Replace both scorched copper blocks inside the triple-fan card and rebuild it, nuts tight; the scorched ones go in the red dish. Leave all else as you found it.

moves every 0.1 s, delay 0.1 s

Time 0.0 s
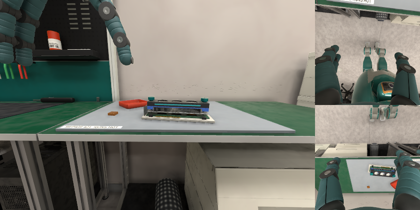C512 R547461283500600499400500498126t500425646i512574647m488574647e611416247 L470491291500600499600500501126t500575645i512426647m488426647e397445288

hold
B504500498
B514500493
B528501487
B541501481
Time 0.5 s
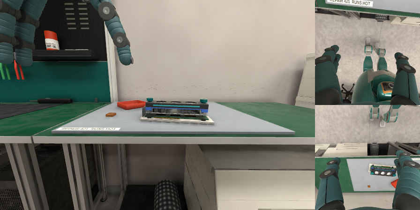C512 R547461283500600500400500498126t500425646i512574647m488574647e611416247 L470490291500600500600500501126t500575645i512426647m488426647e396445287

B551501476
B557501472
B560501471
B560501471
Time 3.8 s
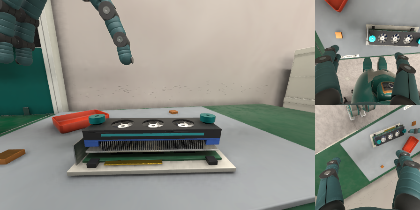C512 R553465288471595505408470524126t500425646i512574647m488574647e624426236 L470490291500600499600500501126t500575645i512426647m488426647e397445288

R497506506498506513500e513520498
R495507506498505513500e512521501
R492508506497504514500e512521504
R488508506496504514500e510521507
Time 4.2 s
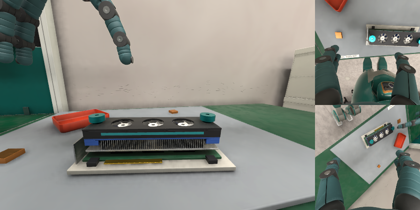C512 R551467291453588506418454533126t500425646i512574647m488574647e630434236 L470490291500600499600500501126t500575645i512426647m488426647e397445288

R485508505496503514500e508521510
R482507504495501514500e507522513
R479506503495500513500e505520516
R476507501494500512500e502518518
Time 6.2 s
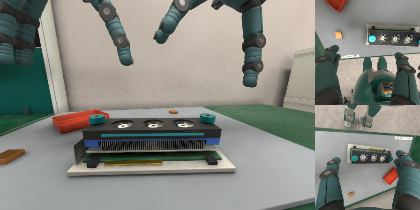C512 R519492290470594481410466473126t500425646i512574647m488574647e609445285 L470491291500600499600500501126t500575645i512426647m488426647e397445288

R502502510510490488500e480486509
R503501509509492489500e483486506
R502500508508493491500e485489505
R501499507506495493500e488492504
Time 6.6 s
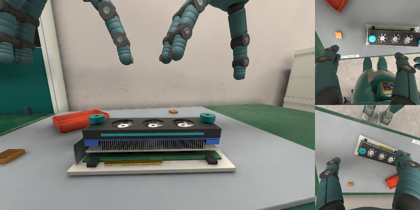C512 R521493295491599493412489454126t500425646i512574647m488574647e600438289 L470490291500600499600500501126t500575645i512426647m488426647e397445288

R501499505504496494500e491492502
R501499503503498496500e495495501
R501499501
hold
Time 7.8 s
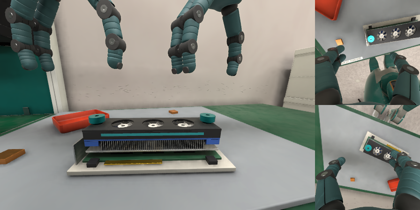C512 R521494298500600500414500449105t500438646i512560647m488560647e596436290 L471492292500600499597500475104t500562646i512440647m488440647e397448289

R500505500t500505500i500488500m500488500 L502508503500534500500t500494500i500511500m500511500
R500506500t500506500i500489500m500489500 L503508503500535500500t500494500i500511500m500511500e502509504
R500508500t500507500i500489500m500489500 L502508503500535500500t500493500i500511500m500511500
R500509500500499500500t500508500i500488500m500488500 L502508503500535500500t500492500i500511500m500511500
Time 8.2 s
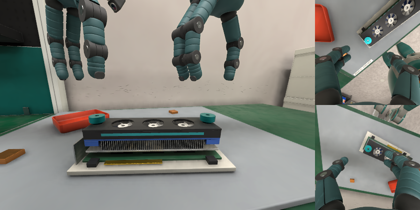C512 R521496298500600500414500449084t500445646i512546647m488546647e596437291 L472496293500600499571500430084t500555646i512453647m488453647e399452292

R500509500t500509500i500488500m500488500 L502508502501535500500t500491500i500512500m500512500
R500510500t500509500i500488500m500488500 L502508502501535500500t500491500i500512500m500512500e501503501
R500510500t500509500i500488500m500488500 L502507502500535500500t500491500i500512500m500512500e500496499
R500510500t500509500i500490500m500490500 L502507503500535500500t500492500i500511500m500511500e499500500
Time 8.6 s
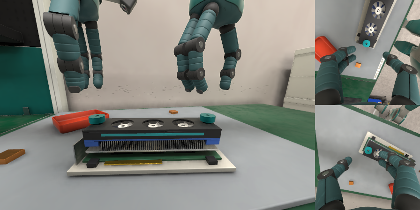C512 R521501297500600500415500448061t500455646i512533647m488533647e596439292 L473499294500600500526500403061t500545646i512466647m488466647e400456293

R500510500t500511500i500495500m500495500 L501508503500535500500t500489500i500506500m500506500
R500509500t500512500i500496500m500496500 L501509502500535500500t500488500i500505500m500505500
R500507500t500512500 L501508501500536500500t500488500
R500507500t500504499i500495499m500495499 L501508501500536500500t500496499i500505499m500505499
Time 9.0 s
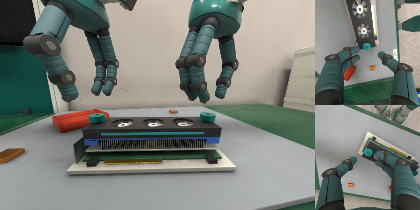C512 R521504297500600500415500448041t500468646i512526647m488526647e596441293 L473502295500600500473500404040t500532646i512475647m488475647e400458294

R500506500t500512496i500489497m500489497 L501508501500535500500t500488496i500511497m500511497
R500505500t500504499i500498499m500498499 L501509502500533500500t500497500i500499500m500499500
R500504500t500511497i500494498m500494498 L501508501500530500500i500497500m500497500e502507501
R500503500t500498502i500506502m500506502 L501506501501525500500i500494501m500494501e500503500
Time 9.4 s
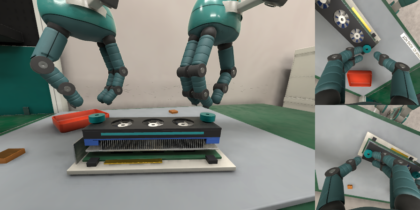C512 R521507297500600500415500448025t500477644i512519645m488519645e596442293 L474506296500600499429499430026t500524645i512480646m488480646e401464295

R500502501 L501504500501517500500t500501500
L500502499500509500500
L500501500500504500500
Ri500501500m500501500
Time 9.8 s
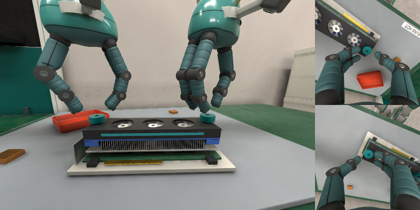C512 R521508298500600500415500448032t500475645i512524647m488524647e596443293 L474508296500600500415500447032t500525645i512476646m488476646e401465295

L500500500500501500500
hold
hold
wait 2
R500500499500502500500 L500500500500502500500
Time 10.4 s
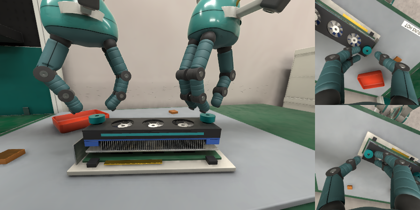C512 R521508298500600500415500448032t500475646i512524647m488524647e596443293 L474508296500600500414500449032t500525645i512476646m488476646e401465295

R500501499500506500500 L500500500500507500500
R500501499500509500500 L500501500500511500500
R500502498500511500500 L501501500500514500500
R500502498500512500500 L501501500500515500500
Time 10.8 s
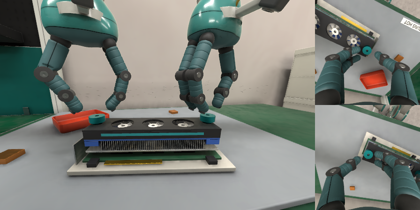C512 R521508297500600500411500455032t500475646i512524647m488524647e596442293 L474508296500600500410500457032t500525645i512476646m488476646e401466295

R500502498500513500500 L500502500500515500500
R500503498500512500500 L500503500500515501500
R500505498500510500500 L500504499500515501500
R500507499500507500500 L500505500500512500500
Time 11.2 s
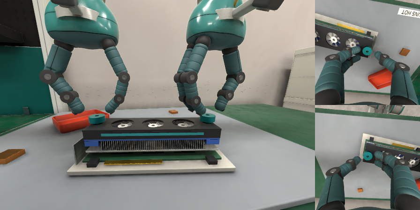C512 R521509296500600500404500472032t500475646i512524647m488524647e596442293 L474509296500600500402500479032t500525645i512476646m488476646e401467295

R500508500 L500507500500507500500
R500506500500501500500 L500507500
R500505500 L500506500
L500504500
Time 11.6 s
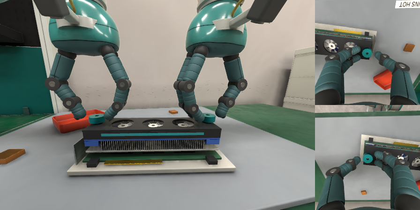C512 R521512296500600500402500479032t500475646i512524647m488524647e596443294 L474512296500600500400500491032t500525645i512476646m488476646e401469295

R500502500 L500503500
R500502500
L501501500
R500501500
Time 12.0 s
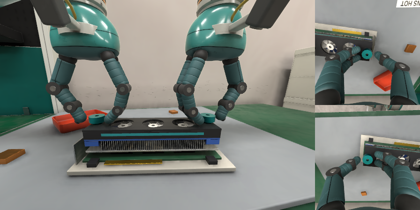C512 R521513296500600500402500479032t500475646i512524647m488524647e596444294 L474513296500600500400500491032t500525645i512476646m488476646e401470295

L500501500
hold
hold
R501500501t500504500i500496500m500495500 L499499500t500496500i500503500m500504500
R501499501500499500500t500505500i500495500 L499498500500499500500i500504500
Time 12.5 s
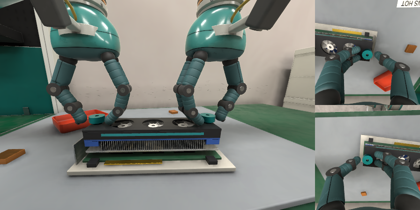C512 R521513296500600500402500479032t500475646i512524647m488524647e596444294 L474513296500600500400500490032t500525645i512476646m488476646e401470295

R501499501t500505500i500495500m500494500 L499498500t500496500i500504500m500504500
R501499500500499500500t500505500i500495500m500501500 L499499500500499499500t500496500i500504500m500504500
Rt500505500i500495500 Lt500496500i500504500m500504500
R500500500500499500500t500505500i500495500 L500500500500499500500t500496500i500504500m500504500
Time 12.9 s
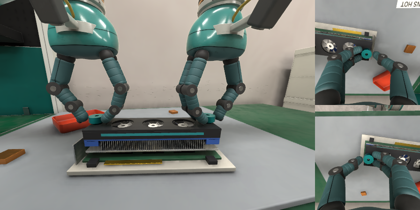C512 R522513296500600500403500477021t500481646i512519647m488520647e596444294 L474513296501600500401501489023t500520645i512480646m488480646e400470295

R500500501500498500500t500501500i500499500m500499500 L500500500500498500500t500496500i500504500m500504500
R500500501500496500500t500510496i500492497m500490497 L500500500500497500500t500498500i500504500m500501500
R500500500500489499500t500519491i500484493m500482494 L500500500500489500500t500499500i500501500
R500500500500479499500t500520490i500483493m500483494 L500500499500479500500t500490496i500507497m500508497
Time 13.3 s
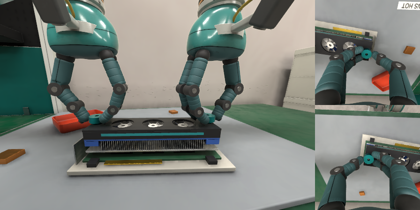C512 R522513296500600500404500472016t500484645i512517647m488518646e596444294 L474513296501600500401501484018t500518646i512483647m488482647e400470295

R499500501500465500500t500515493i500486495m500489496 L500500499500465500500t500481491i500514494m500516494
R499500501500452500500t500517492i500485495m500488496 L500500499499453500500
R499499501500447500500t500519491i500484494m500487495e499504502 L501500499499448499500t500482492i500513495e498493499
R499499500500446500500t500521490i500482493m500485495 L501500500500447499500t500482492i500514495m500515495
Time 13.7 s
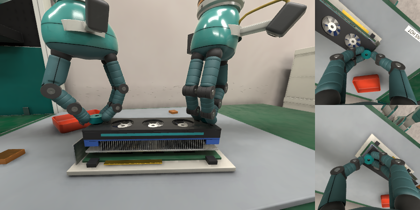C512 R522513297500600500435500424014t500485645i512515646m488516645e596447295 L474513295500600500426500433013t500515644i512485646m488484646e400469295

R499500500500445500500t500524488i500480491m500483493 L501499500500446500500t500479490i500516494m500517493
R499500500500445499500t500525487i500480491m500482493 L501499500500446500500t500477488i500518492m500518492
R499500499500445499500e498505503 L501500500500446500500t500475487i500518492m500519491
R499500499500445499500 L501499500500446499500m500519492
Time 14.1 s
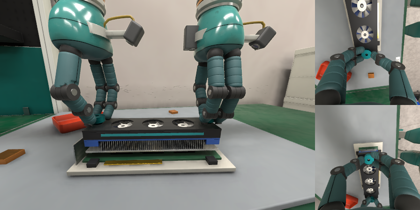C512 R521513297500600500512500401013t500485645i512515646m488515645e596450295 L474513295500600500498500400013t500515644i512486646m488485646e400467294

R499500499500445500500 L501499500499447499500
R499500499500446500500e500504501 L501499501499447499500e498493499
R500500498500446499500 L501499501500446500500
R500499498500445499500 L500499501500446500500
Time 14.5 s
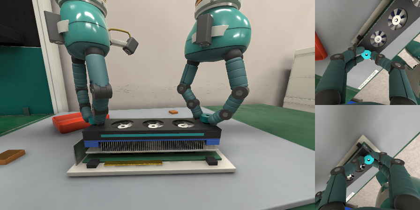C512 R521513297500600500581500442013t500485645i512515646m488515645e596452296 L475513295501600500571499430013t500515644i512486646m488485646e400465294

R500500498499445500500 L500499501500447499500
R501500498499445500500e501503500 L500499501500447500500
R501500498500445500500 L500499501499446500500e499491499
R501500498500446500500 L500499501499446499500
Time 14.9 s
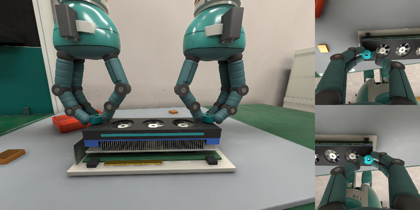C512 R520513296500600499598500521013t500485645i512515646m488515645e595454297 L475513296500600500600500503012t500515644i512486646m488485646e400463294

R501500499500446499500 L500499501500446499500
R502500499500445499500 L499499501500447500500
R502500499500445500500 L499499501500447500500
R502500499499446500500e501505500 L499499500500446500500
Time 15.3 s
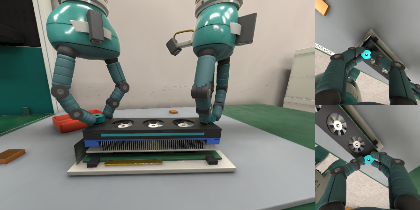C512 R521513296500600500551500586013t500485645i512515646m488515646e595457297 L475513296500600500567500574012t500515644i512486646m488485646e400460294

R502500500499446499500 L499499500500446499500e497492497
R502500500500445500500 L499499500500447499500
R502500500500445500500 L499500500500447500500
R502500501500445500500 L499499500499446500500
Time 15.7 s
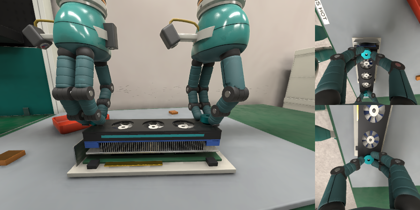C512 R521513296500600500471500596013t500486645i512515646m488515646e596460297 L474513296500600500492500600012t500515644i512486646m488485646e399458293

R501500501500446499500 L499499500499446499500e500493498
R501500501500446499500e500503501 L499499499500447499500
R501500501499445499500 L500499499500447500500
R500500501499449500500 L500499499500450500500
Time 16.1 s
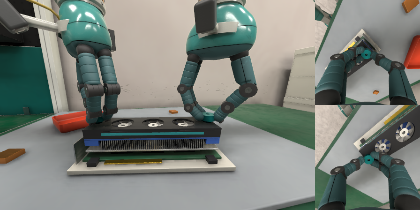C512 R522513296500600500410500544013t500486645i512515646m488515646e596462298 L474512296501600500422501563012t500515644i512486646m488485646e399455292

R500500501500468500500 L500499500500468500500
R500500500500489500500t500522489i500482492m500484494
Rt500519490i500484493m500486494
Rt500517492i500486494m500488495
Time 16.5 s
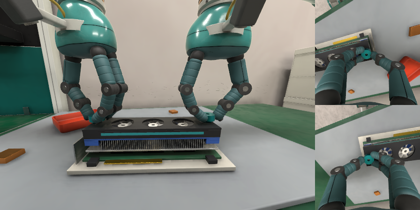C512 R522513296500600500400500506013t500485645i512515646m488515646e596463298 L474512296500600500404500529012t500515644i512485646m488485646e399454292

Rt500513495i500489496m500491497 Lt500482491i500514494m500515494
Rt500505498i500496499m500497499 Lt500494497i500505498m500505498
R500499500t500499500i500501500m500501500 L500499500500501500500t500501500i500499500m500499500
R500499501500501500500t500498500i500502500m500502500 Lt500502500i500498500m500498500
R500500501500504500500t500497500i500503500m500503500 L500499501500503500500t500503500i500497500m500497500
R500500500500511500500t500497500i500504500m500504500 L500499501500511500500t500503500i500496500m500496500
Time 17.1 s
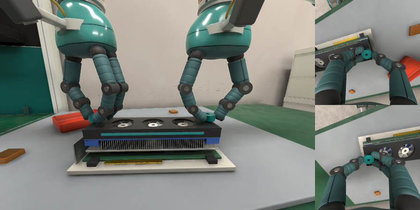C512 R522512296500600500400500507017t500483645i512517647m488517646e596463298 L474512296500600500405500530017t500517645i512484646m488483646e399454292

R500500500500521500500t500495500i500505500m500506500e500495499 L500500500500521500500t500503500e501499500
R500500500500536500500i500505499m500503500 L500501500500535500500
R499500499500548500500i500503500 L501501501500548501500t500502500i500498500m500498500
R499500499500553500500t500498500i500501500 L501501501500553501500t500502500
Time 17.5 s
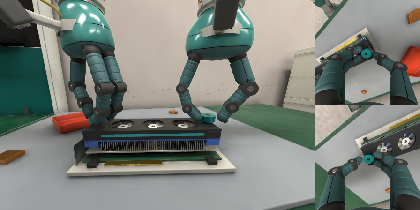C512 R522513296500600500408500540027t500478645i512521646m488522646e596462298 L474512296501600500419501559024t500521645i512480646m488480646e399455292

R499500499501554500500e500493500 L501499500501553500500i500498500
R499500500501554500500 L501500500501554500500m500499500e501504501
R499499500500554500500 L501500500500554501500t500501501
R499499500500555501500 L501499500500554501500
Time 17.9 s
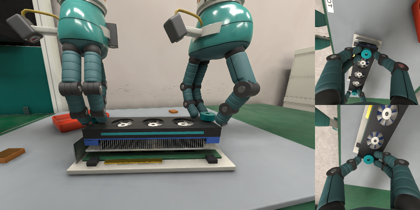C512 R521513296501600500465501594029t500477645i512523646m488522646e596459298 L474512297501600500487500599027t500522645i512478646m488478646e399457293

R499501500501555501500 L501501499500554500500
R499500500501554500500e501492499 L501500499501553500500
R499500500500554500500 L500500499501553500500
R499500501500555500500 L500500499500554500500e502504501
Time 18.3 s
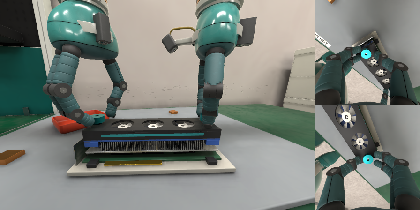C512 R521513296500600500545500589029t500477645i512523646m488522646e596457297 L475513296500600500563500578028t500523646i512478646m488478646e400460294

R500501501500555500500 L501500499500554501500
R500499501500554501500e499492498 L501500499501554501500
R500499501501554501500 L500500499501554500500
R500500501501554500500 L499500499500553500500
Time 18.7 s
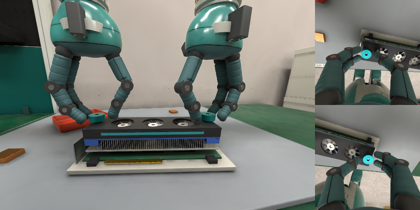C512 R521512296500600499596500527029t500477645i512523646m488522646e596454297 L475512296500600500600500507028t500523646i512478646m488478646e401462294

R500500501500554500500 L499500499500553500500e501504500
R500500501500555500500 L500500500500554500500
R501500501500555500500e501491498 L500500499500554501500
R500500501500554501500 L499500499501554501500
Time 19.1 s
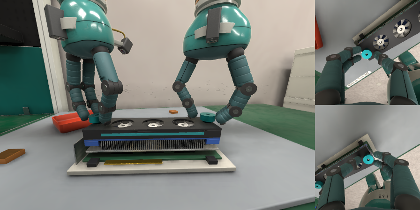C512 R521513297501600500585499448029t500477645i512523646m488522646e595452297 L475512296501600500574499432028t500523646i512478646m488478646e400464294

R501500500501554501500 L499500500501554500500
R501500500500554500500 L499501500500554500500e498502499
R501500500500554500500 L499500500500553501500
R501500500500555500500e499492498 L499500500500553501500
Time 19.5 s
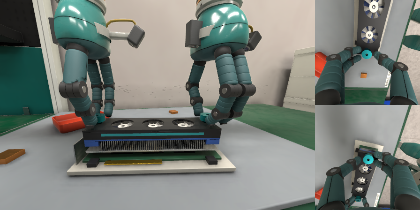C512 R521513297500600500520500402029t500477645i512523646m488522646e596450296 L474512295501600500501500400028t500523646i512478646m488478646e400466294

R501500500500555500500 L499500500500554500500
R501499500500554501500 L499500501500554500500
R501500499500554501500 L499500501501554500500
R501500499500554500500e498492498 L499500501501554501500
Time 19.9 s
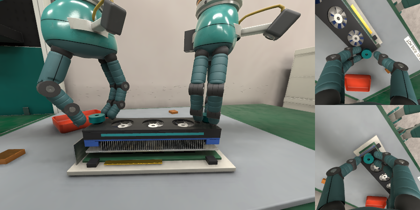C512 R522513297500600500441500419029t500477645i512523646m488522646e596447295 L474512296501600500428500430028t500523646i512478646m488478646e400469295

R500500499500551500500 L499500501500550501500
R500500500500532500500 L500500501500531500500
R500500500500511500500
hold
